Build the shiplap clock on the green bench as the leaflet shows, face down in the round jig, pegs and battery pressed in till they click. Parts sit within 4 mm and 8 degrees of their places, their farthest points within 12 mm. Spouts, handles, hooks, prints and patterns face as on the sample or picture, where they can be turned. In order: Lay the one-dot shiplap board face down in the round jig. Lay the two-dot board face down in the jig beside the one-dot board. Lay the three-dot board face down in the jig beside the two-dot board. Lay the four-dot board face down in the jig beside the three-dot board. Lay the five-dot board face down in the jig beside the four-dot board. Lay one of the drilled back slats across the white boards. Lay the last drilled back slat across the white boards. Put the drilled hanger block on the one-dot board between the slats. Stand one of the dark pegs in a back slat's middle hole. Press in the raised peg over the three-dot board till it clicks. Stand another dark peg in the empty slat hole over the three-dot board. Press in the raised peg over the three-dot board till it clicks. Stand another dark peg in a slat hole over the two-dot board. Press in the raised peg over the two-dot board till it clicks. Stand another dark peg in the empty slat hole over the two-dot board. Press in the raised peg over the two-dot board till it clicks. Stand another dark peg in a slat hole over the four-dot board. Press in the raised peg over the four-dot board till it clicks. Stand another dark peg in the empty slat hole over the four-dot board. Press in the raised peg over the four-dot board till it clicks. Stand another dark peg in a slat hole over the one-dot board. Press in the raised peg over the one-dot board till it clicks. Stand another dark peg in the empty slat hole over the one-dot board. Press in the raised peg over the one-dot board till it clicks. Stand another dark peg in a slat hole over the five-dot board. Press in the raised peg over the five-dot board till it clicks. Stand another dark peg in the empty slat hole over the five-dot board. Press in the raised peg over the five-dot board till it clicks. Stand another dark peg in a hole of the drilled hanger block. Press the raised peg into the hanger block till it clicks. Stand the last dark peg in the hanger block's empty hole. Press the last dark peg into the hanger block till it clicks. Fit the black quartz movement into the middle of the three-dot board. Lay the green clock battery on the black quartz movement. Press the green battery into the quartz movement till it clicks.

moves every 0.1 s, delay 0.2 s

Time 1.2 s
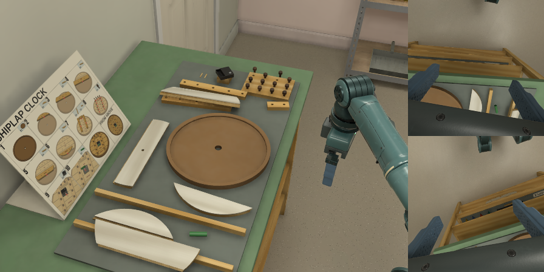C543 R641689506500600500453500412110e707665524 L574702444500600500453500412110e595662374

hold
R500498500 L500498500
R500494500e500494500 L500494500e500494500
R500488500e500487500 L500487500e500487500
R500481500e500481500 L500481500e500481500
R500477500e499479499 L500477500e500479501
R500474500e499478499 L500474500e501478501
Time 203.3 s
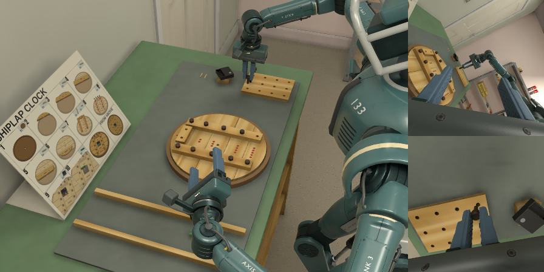C543 R536744591499600499406500533013e610674597 L499698447499501600565424501073e556700343

R503497442
R503499441
R503500442
R502501441
R502500442
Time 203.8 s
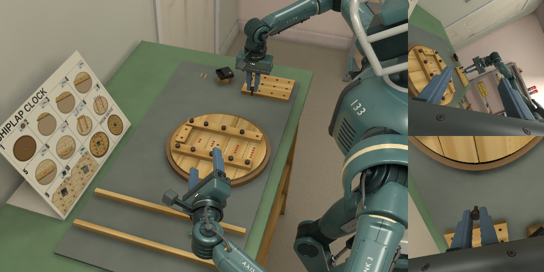C543 R538738563500600500406500533013e604671596 L499698446499501600565424501073e556700343

R502501444e462492486
R502501448e462493484
R502504459e468496484
R501506472
R501505486
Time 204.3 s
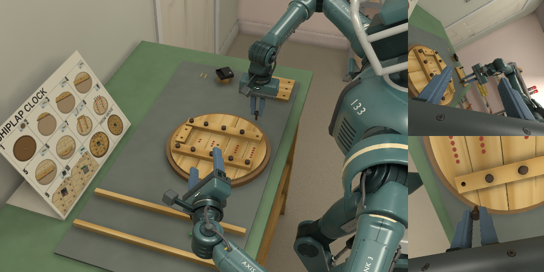C543 R539739533500600500406500533013e585668590 L499698446499501600565424501073e556700343

R500501496
hold
hold
R500507501
R501514501
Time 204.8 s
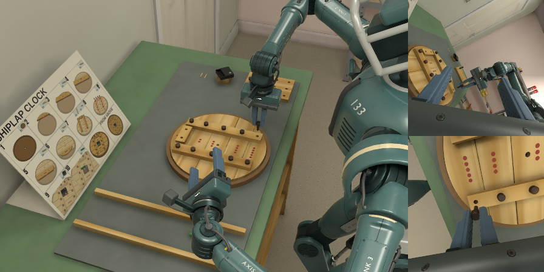C543 R539740526500600500406500533013e579668587 L499698447499501600565424501073e556700343

R501517500
R500516500
R500514500
R500511500
R500509500
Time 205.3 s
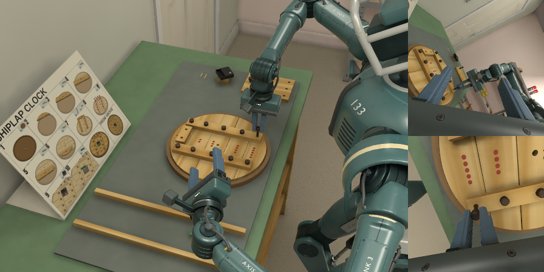C543 R539747526500600500406500533013e578671587 L499698446499501600565424501073e556700343

R500510500500500500513
R499509500
hold
hold
R501498501
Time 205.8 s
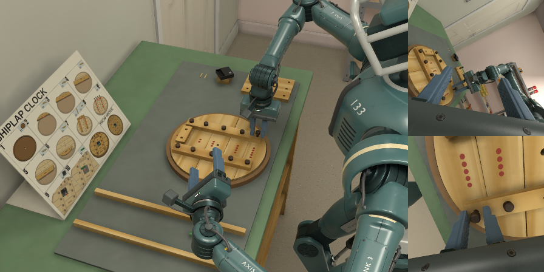C543 R539752526501600500406501533026e577673586 L499698447499501600565424501073e556700343

R500491501
R499483500
R499485499
R500491499
hold
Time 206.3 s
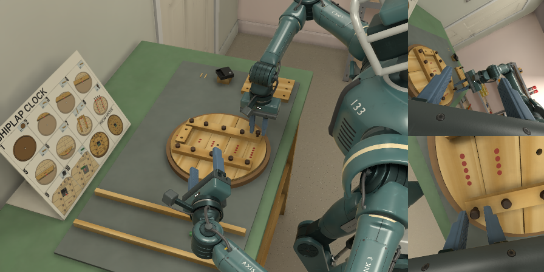C543 R539748526500600500406500533026e578672587 L499698447499501600565424501073e556700343

hold
R500500500500500500475
hold
hold
hold
